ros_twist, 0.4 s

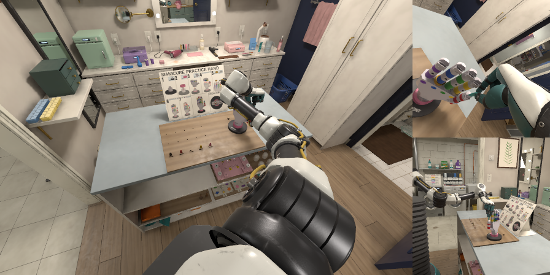R 315 -728 206, -25 -15 -96, -10 -98 17, 0, tips 16 41 124, 17 53 125, 6 45 63, -10 43 56, -22 42 51. Base. Head -48 46. Camera 55 -67 677, 45 -51 -73, -74 -67 1

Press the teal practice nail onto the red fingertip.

twist: {linear: {x: -0.001, y: 0.003, z: -0.035}, angular: {x: 0.00, y: 0.01, z: -0.01}}
gripper: {position: 0.000}
thumb: {thumb_x: 0.000, thumb_y: 0.000, thumb_z: 0.000}
index: {index_x: 0.000, index_y: 0.000, index_z: 0.000}
middle: {middle_x: 0.000, middle_y: 0.000, middle_z: 0.000}
ring: {ring_x: 0.000, ring_y: 0.000, ring_z: 0.000}
little: {little_x: 0.000, little_y: 0.000, little_z: 0.000}
cmd_vel: {linear: {x: 0.000, y: 0.000}, angular: {z: 0.000}}
head: {pan: 0.00, tilt: 0.00}
